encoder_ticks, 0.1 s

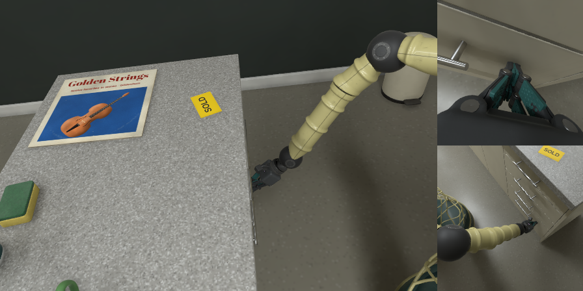R joints 85 2 28 68 -38 15 -17, 887 85 184, 50 50 -70, 71 -70 1, 0. Torso joints 464. Camera 273 671 1295, 56 -43 -71, -70 -70 -13
3015,2070,2362,2823,1614,2215,1849,0,464

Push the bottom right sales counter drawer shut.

3011,2067,2365,2813,1612,2210,1851,0,464
